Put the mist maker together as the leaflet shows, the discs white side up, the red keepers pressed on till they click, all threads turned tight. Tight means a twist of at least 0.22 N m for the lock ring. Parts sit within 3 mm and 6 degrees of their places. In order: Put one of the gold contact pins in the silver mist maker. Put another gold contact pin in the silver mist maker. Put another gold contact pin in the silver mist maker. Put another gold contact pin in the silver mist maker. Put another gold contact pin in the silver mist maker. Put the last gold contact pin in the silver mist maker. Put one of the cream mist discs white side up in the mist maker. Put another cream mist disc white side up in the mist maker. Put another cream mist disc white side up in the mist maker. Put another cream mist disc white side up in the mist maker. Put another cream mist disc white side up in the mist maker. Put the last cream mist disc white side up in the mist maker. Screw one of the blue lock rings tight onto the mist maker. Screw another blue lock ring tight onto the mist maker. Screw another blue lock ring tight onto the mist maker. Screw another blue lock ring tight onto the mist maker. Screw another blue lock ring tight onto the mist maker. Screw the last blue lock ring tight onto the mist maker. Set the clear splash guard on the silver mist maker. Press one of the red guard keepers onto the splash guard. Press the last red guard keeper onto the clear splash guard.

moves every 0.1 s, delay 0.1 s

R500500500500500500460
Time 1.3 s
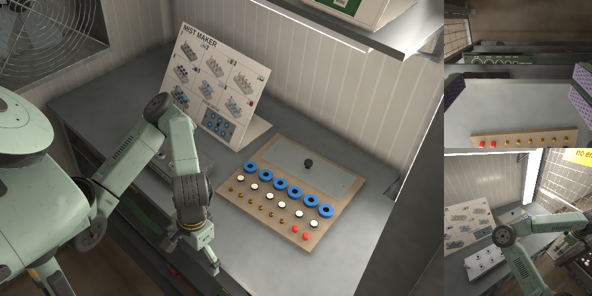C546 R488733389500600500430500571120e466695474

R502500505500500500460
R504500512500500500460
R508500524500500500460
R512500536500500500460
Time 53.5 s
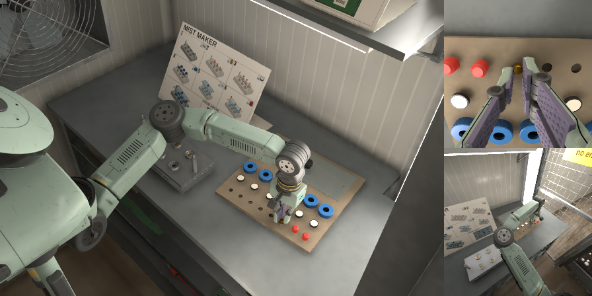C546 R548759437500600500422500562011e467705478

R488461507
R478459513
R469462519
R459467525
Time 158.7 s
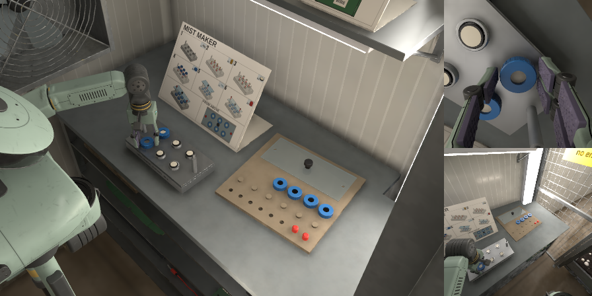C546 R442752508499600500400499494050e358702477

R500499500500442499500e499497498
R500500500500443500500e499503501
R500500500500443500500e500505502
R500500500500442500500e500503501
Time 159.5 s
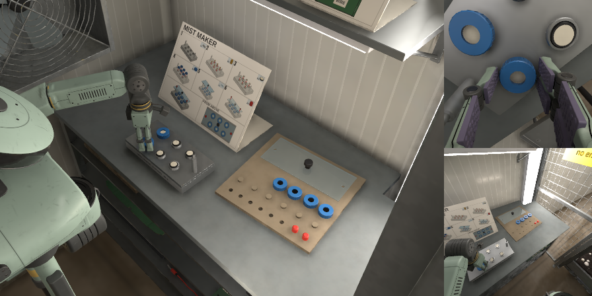C546 R442752508500600500510500401050e358700476

R500500500500442500500e500500500
R500500500500442500500e499499499
R500500500500443500500e499501500
R500500500500442500500e499499499
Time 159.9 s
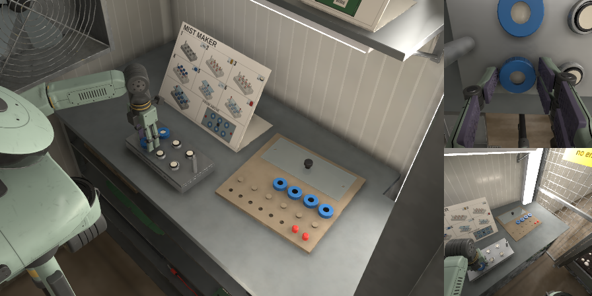C546 R442752508500600500580500440050e358700476

R500500500500443500500e499501500
R500500500500443500500e499499499
R500500500500443500500e500500500
R500500500500442500500e500498499
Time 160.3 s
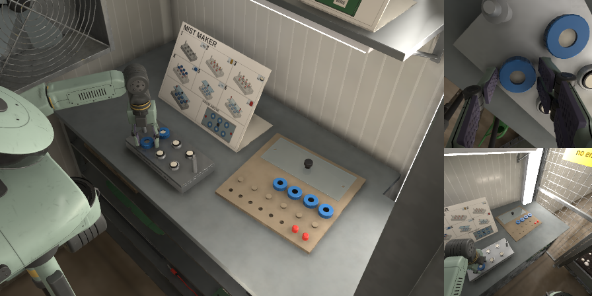C546 R442752508500600500599500516050e358700476

R500500500500443500500e500502501
R500500500500444500500e500499500
R500500500500453500500
R500500499500465500500
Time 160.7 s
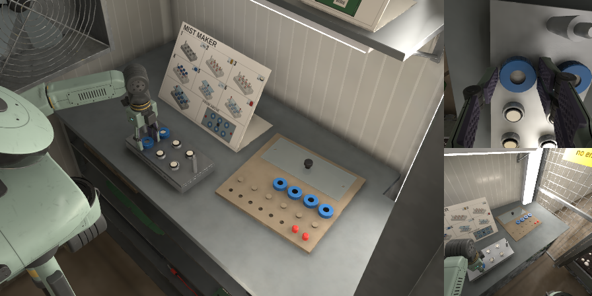C546 R442752508500600500557500582050e358700476

R500500500500481500500
R500500500500493500500
hold
R500500500500500500500
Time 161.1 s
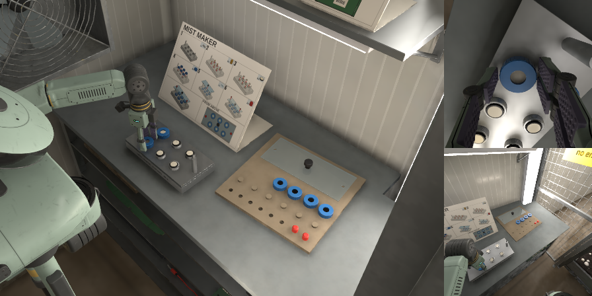C546 R442753508500600500527500596050e358696474

R500500500500502500488
R500500500500512500500e500508504
R500500500500524500500
R500500500500539500500
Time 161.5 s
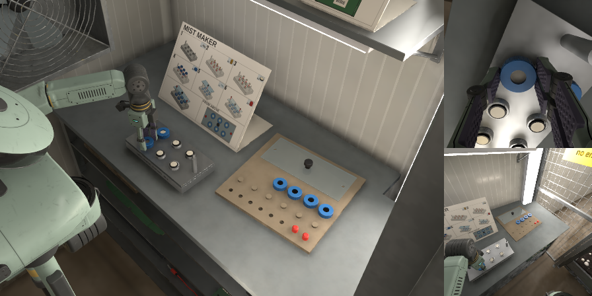C546 R442752508500600500537500593043e358697475

R500500500500550500500
R500500500500556500494
R500500500500557500500
R501500500500557500500e501513506
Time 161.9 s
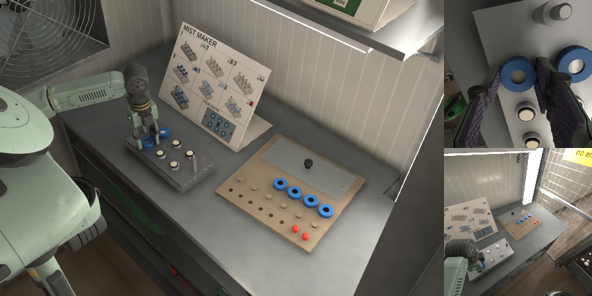C546 R442752508500600500588500547042e357705478

R501500500500556500500e501506503
R501500500500557500500e501504502
R501500500500557500500e501499500
R501500500500557500500e501499500
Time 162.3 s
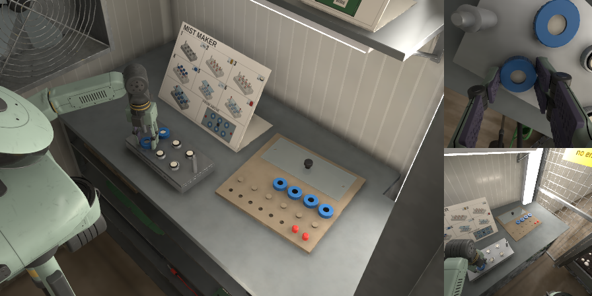C546 R442753508500600500595500470042e357709480

R501500500500557500500e501495499
R501500500500557500500
R501500500500557500500e501498500
R501499500500556500500e502500501
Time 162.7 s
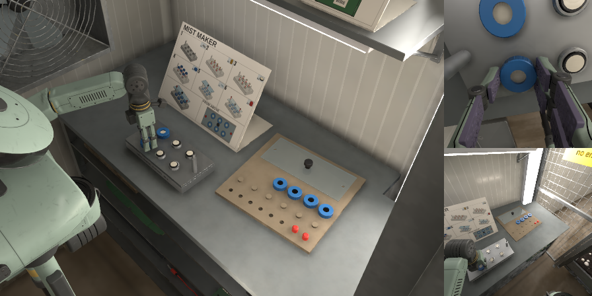C546 R441753508500600500544500410042e357709480

R501499500500556500500e500497499
R501499499500556500500e501498500
R501499499500558500500e501501501
R501499499500558500500e500499500
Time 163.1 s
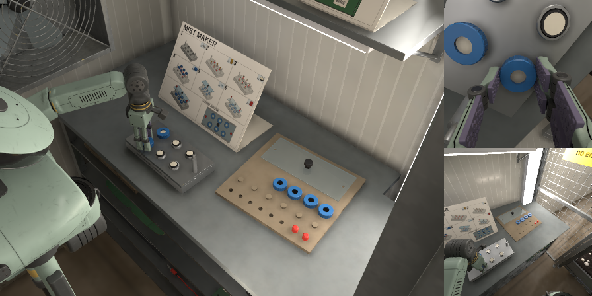C546 R442753508500600500467500406042e358708480

R501499499500557500500e500499500
R501499499500556500500e499495498
R501499499500557500500
R501499499500557500500e500497499
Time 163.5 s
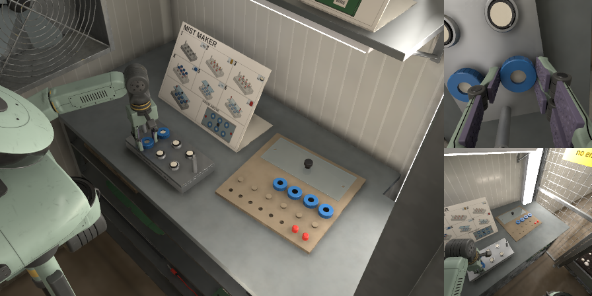C546 R442753508500600500409500458042e358708480

R501499499500557500500e500500500
R501499499500557500500e500497499
R500499499500554500500e499499499
R500499499500545500500
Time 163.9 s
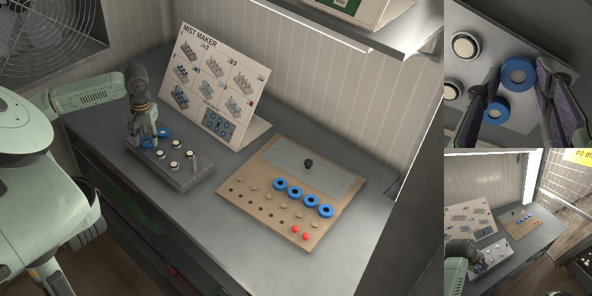C546 R442753508500600500407500537042e358709480

R500499499500533500510
R500499499500512500507
R500500499500490500500
R500501500499467500500
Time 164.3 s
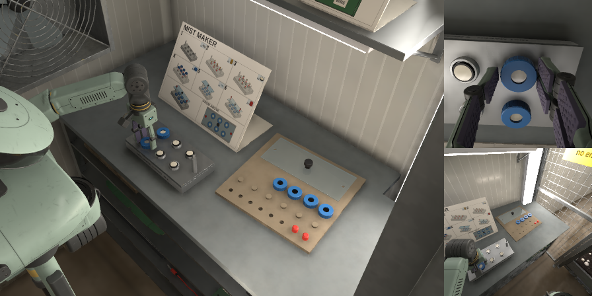C546 R442752508500600501425500566050e358711480

R500501500500451500500e499480492
R500500501500444500500
R500500500500442500500
R500500500500443499500e500486493
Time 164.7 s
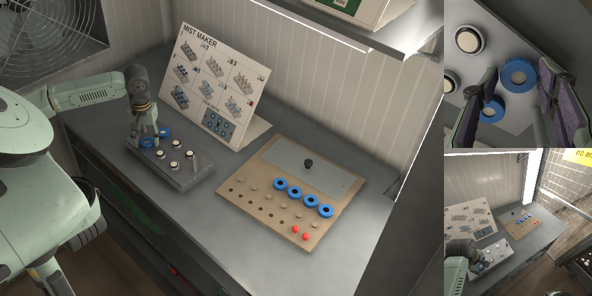C546 R442753508500600500400500505050e358704478

R500500500500441500500e500492496
R500500500500441500500e499499499
R500500500500442500500e499499499
R500500500500443500500e499501500
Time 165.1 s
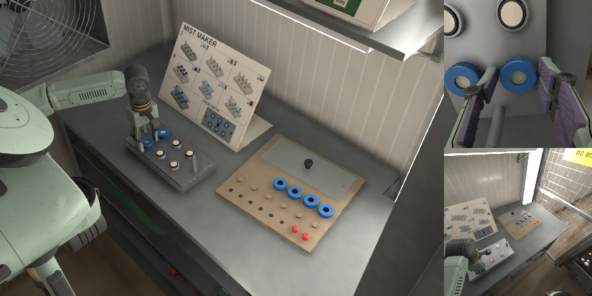C546 R442753508500600500429500430050e358700476

R500499500500442500500e499499499
R500500500500441500500e499501500
R500500500500442500500e499499499
R500500500500442500500e499501500
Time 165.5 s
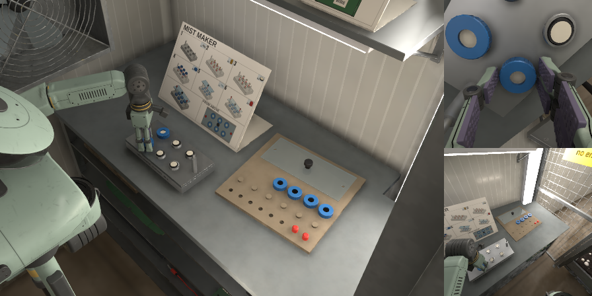C546 R442753508500600500502500400050e358700476

R500500500500441500500e500498499
R500500500500441500500e499501500
R500500500501443500500e499499499
R500500500501443500500e499501500
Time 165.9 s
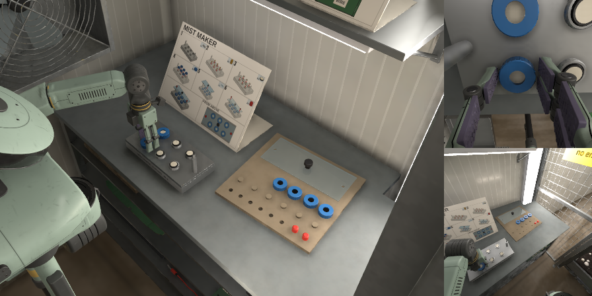C546 R442753508500600500575500434050e358699476

R500500500500442500500e499499499
R500500500500442500500e500504502
R500500500500442500500e500499500
R500500500500442500500e500502501
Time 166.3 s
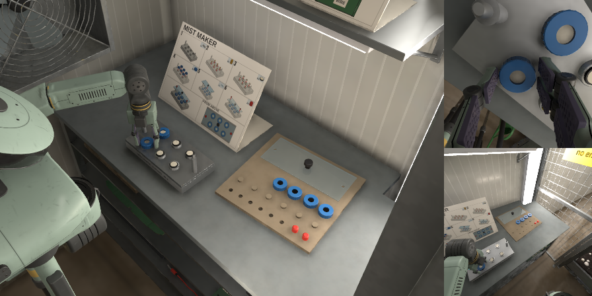C546 R442753508500600500600500510050e358700476

R500500500500444500500e500497499
R500500500500453500500e500498499
R500500500500465500500e499505502
R500500500500481500500
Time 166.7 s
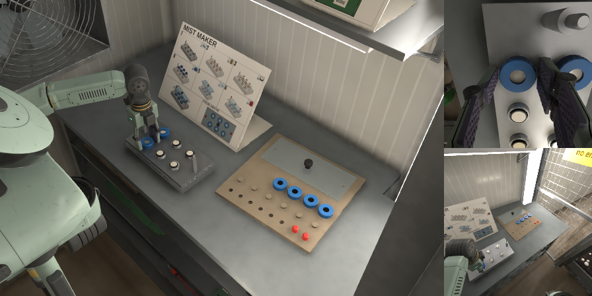C546 R442753508500600500568500573050e358699476

hold
R500499500500499500500
hold
R500500500500502500487
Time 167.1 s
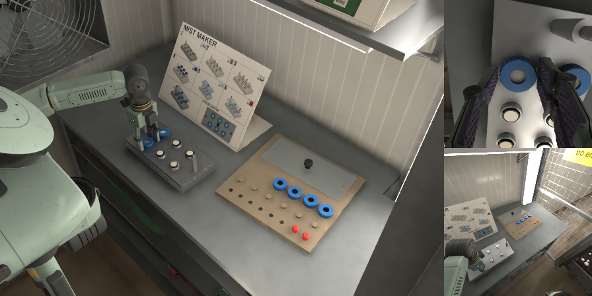C546 R442753508500600500560500580050e358701476

R500500500500512500500
R500500500500524500500
R500500500500538500500
R500500500500548500500e500522509
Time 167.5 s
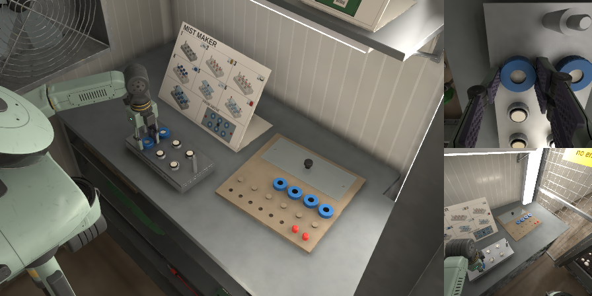C546 R442753508500600500576500565043e358702477

R500500500500553500500e501519508
R501500500500553500492e500505502
R501500500500553500500
R501500500500554500500e500497499
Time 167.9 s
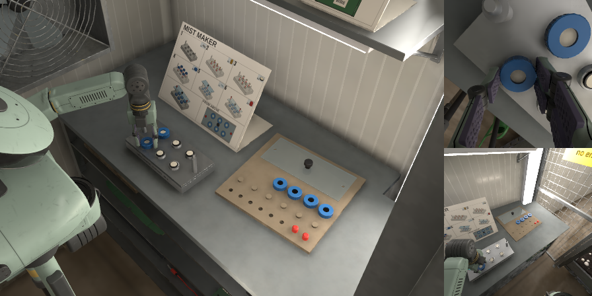C546 R442753508500600500600500497042e358708479

R501500500500554500500e500499500
R501500500500555500500e500496499
R501500500500555500500e501499500
R501500500500554500500e501501501
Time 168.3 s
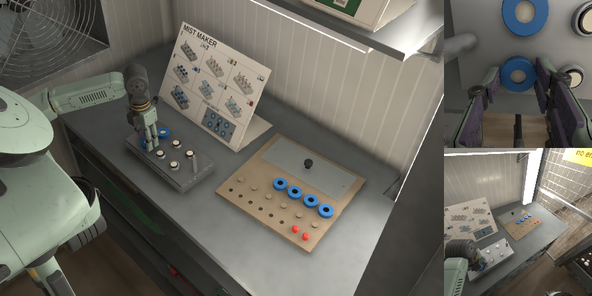C546 R442753508500600500570500428042e357708479

R501500500500554500500e501498500
R501500500500555500500
R501500500500555500500e502500501
R501500499500554500500e501499500
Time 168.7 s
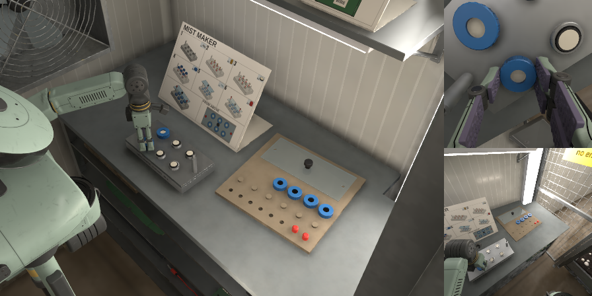C546 R441753508500600500501500400042e357709480

R501500499500554500500e501499500
R501500499500553500500e501496499
R501500499500544500500
R501500499500534500500
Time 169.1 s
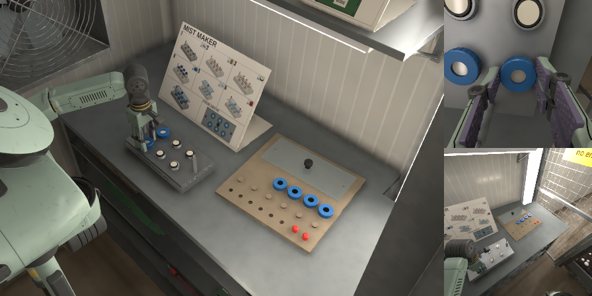C546 R442753508500600500434500425042e357709480

R501500499500526500500
R501500499500519500500e500494498
R501500499500516500500e500486495
R501500499500514500500
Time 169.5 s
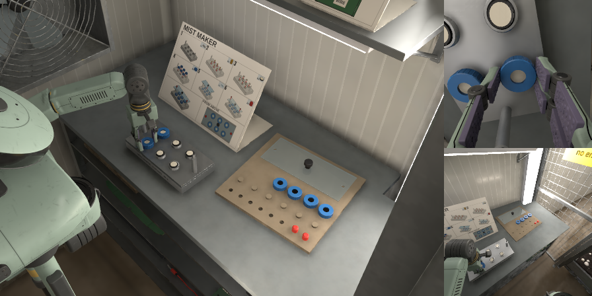C546 R442753508500600500412500452042e358710480

R501500499500514500500
R501500499500514500500
R501500499500515500500
R501500499500515500500
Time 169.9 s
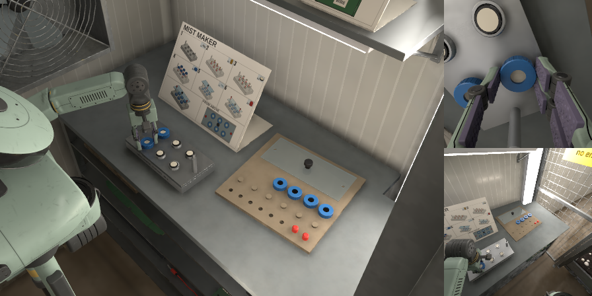C546 R442753508500600500404500471042e358709480

R501500499500515500500e500502501
R501500499500515500500e500495498
R501500499500512500500e499490496
R500500500500497500500e500503501
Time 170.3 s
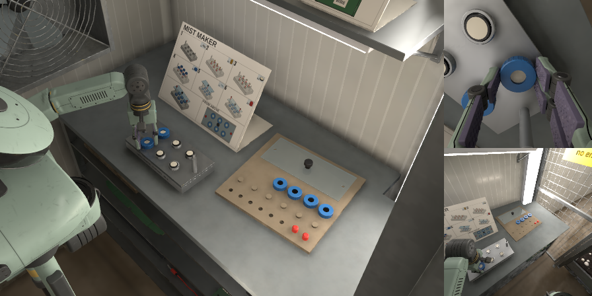C546 R442753508500600500401500490043e358709480

hold
hold
hold
hold
R500500501500498500510
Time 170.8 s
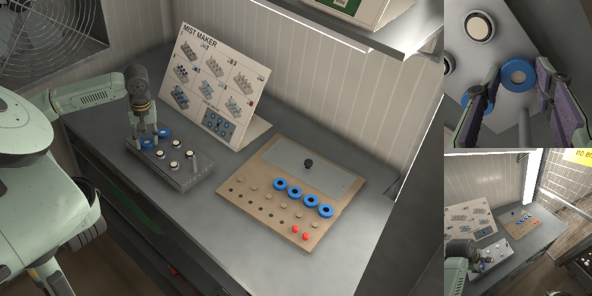C546 R442753508500600500401500487042e358710480

hold
hold
hold
R500497499
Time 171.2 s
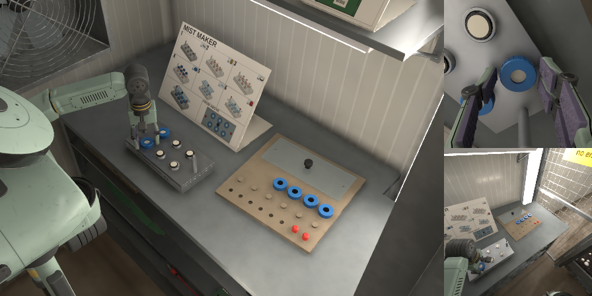C546 R442753508500600500401500485052e358710480

R500489499
R502479499
R507468498
R517462494500498500500
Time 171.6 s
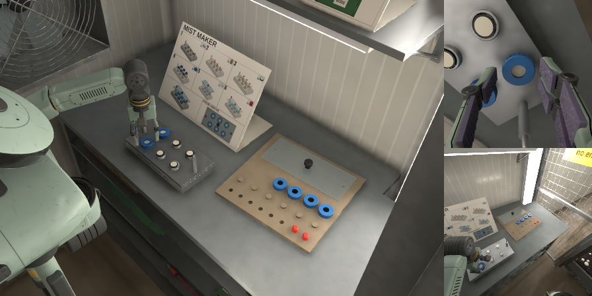C546 R442747508500600501401500485052e359708480

R533462488500494500500
R546470484500489500504
R557480480500484500500
R561489478500479499500
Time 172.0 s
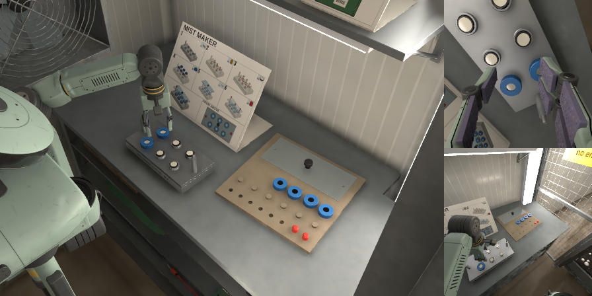C546 R457733503499600501403499474055e370697483

R564495477500477499500e555487515
R565498478500477499500e560501520
R564501478500477499500e560502515
R564501478500477499500e561500508
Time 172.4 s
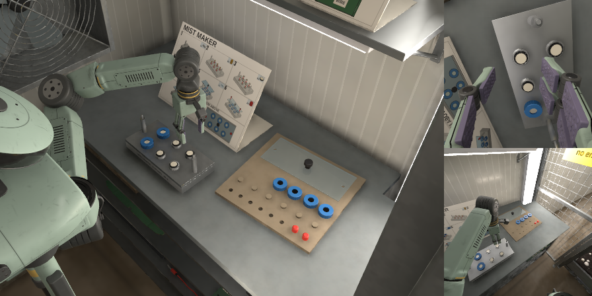C546 R483731494499600500416500445056e393691489

R564501477500477499500e564503505
R565502477500477499500e564501499
R565504478500477499500e564504495
R563506478500477499500e563508492
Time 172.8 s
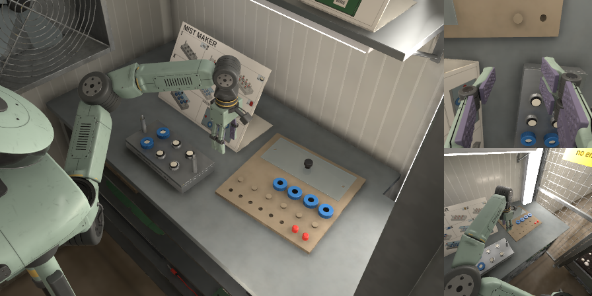C546 R510731485499600500439499421056e419691491

R563511478500477499500e562508487
R562517479501478499500e557508483
R556524481501481499500
R548530483500485499500
